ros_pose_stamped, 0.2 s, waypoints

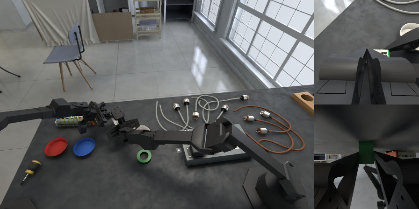R 446 115 830, 76 39 -53, -46 89 -1, 24. L 484 139 856, 33 -64 -70, -89 -47 0, 0. Camera -79 -11 1471, 71 -9 -70, -13 -99 0
right_pose: {position: {x: 0.4457, y: 0.1154, z: 0.8298}, orientation: {x: -0.210, y: 0.849, z: 0.110, w: 0.472}}
right_gripper: {position: 0.0241}
left_pose: {position: {x: 0.4843, y: 0.1388, z: 0.8560}, orientation: {x: 0.788, y: -0.476, z: 0.334, w: 0.202}}
left_gripper: {position: 0.0000}

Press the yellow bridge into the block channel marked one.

right_pose: {position: {x: 0.4457, y: 0.1153, z: 0.8298}, orientation: {x: -0.210, y: 0.849, z: 0.110, w: 0.472}}
right_gripper: {position: 0.0141}
left_pose: {position: {x: 0.4843, y: 0.1389, z: 0.8560}, orientation: {x: 0.787, y: -0.478, z: 0.333, w: 0.203}}
